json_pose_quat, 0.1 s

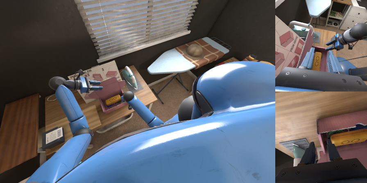R 485 -105 106, 47 1 -88, -2 100 0, 36. L 546 48 320, 2 -78 -62, -100 -3 0, 40. Base. Camera 91 -30 861, 46 -23 -86, -44 -90 0
{"right": {"position": [0.485, -0.105, 0.106], "rotation": [0.240, -0.011, 0.971, 0.002], "gripper": 0.036}, "left": {"position": [0.546, 0.048, 0.320], "rotation": [0.301, 0.646, -0.629, 0.312], "gripper": 0.040}, "base": [0.000, 0.000, 0.000]}

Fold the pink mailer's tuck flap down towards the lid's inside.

{"left": {"position": [0.568, 0.088, 0.334], "rotation": [0.338, 0.622, -0.613, 0.351]}}
